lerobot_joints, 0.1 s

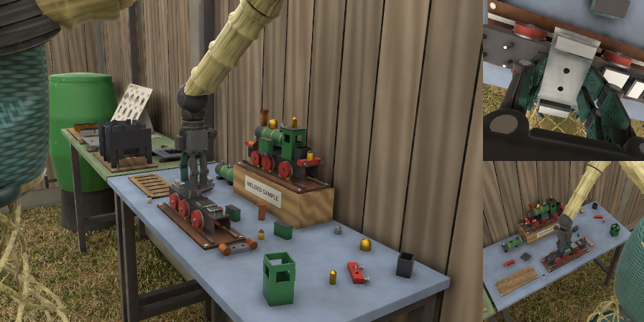R joints 110 20 42 118 -90 -45 -73, 584 -30 122, 0 0 -100, -28 -96 0, 50. Torso joints 793. Base. Camera -166 -903 484, 71 65 -26, 68 -73 2
{"j1.pos": 110.4, "j2.pos": 19.6, "j3.pos": 42.0, "j4.pos": 117.9, "j5.pos": -90.1, "j6.pos": -45.5, "j7.pos": -73.5, "grip.pos": 44, "t1.pos": 793.2, "forward.pos": 0.0, "left.pos": 0.0, "turn_left.pos": 0.0}

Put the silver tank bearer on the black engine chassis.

{"j1.pos": 110.3, "j2.pos": 19.4, "j3.pos": 41.9, "j4.pos": 117.8, "j5.pos": -90.3, "j6.pos": -45.3, "j7.pos": -73.3, "grip.pos": 35, "t1.pos": 793.3, "forward.pos": 0.0, "left.pos": 0.0, "turn_left.pos": 0.0}
